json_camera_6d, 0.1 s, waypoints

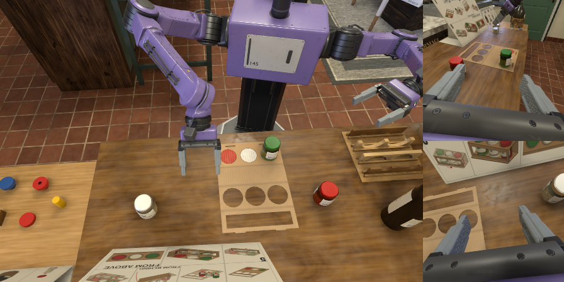R -30 79 732, 3 95 32, -100 3 1, 83. L 472 -92 787, -89 45 4, -32 -70 64, 94. Base. Camera 793, -2 -55 -83
{"right": {"position": [-0.030, 0.079, 0.732], "rotation": [0.006, 0.323, -0.946, -0.999, 0.034, 0.006], "gripper": 0.083}, "left": {"position": [0.472, -0.092, 0.787], "rotation": [-0.310, -0.558, -0.770, -0.323, -0.700, 0.637], "gripper": 0.094}, "base": [0.000, 0.000, 0.000]}

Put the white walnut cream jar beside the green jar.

{"right": {"position": [-0.098, 0.103, 0.714], "rotation": [-0.436, 0.217, -0.873, -0.842, -0.441, 0.311], "gripper": 0.086}, "left": {"position": [0.472, -0.092, 0.787], "rotation": [-0.310, -0.558, -0.770, -0.323, -0.700, 0.637], "gripper": 0.094}, "base": [0.001, 0.000, 0.001]}
